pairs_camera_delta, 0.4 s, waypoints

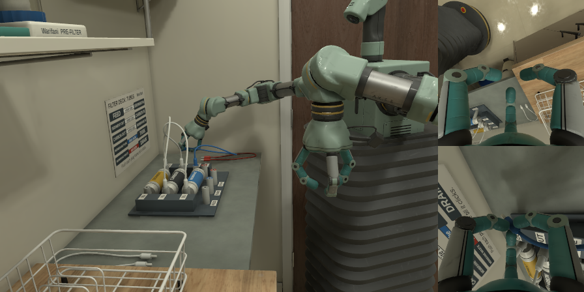R -159 15 1648, -51 76 40, 39 62 -68, 11, tips 0 -12 129, 15 4 131, -12 7 131. L 217 90 746, 6 96 28, -6 28 -96, 32, tips 0 24 133, 21 -13 132, -21 -13 133. Base. Camera 552, -6 -96 -27

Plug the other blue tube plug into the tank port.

R: position x=+46 y=+2 z=-58 rotation rx=-11.1 ry=+15.9 rz=+8.5 grip=-11 thumb thumb_x=+0 thumb_y=+1 thumb_z=+0 index index_x=-18 index_y=-2 index_z=-13 middle middle_x=+15 middle_y=-5 middle_z=-11 | L: position x=+0 y=+0 z=+0 thumb thumb_x=+0 thumb_y=+0 thumb_z=+0 index index_x=+0 index_y=+0 index_z=+0 middle middle_x=+0 middle_y=+0 middle_z=+0 | base forward=+0 left=+0 turn_left=+0.0
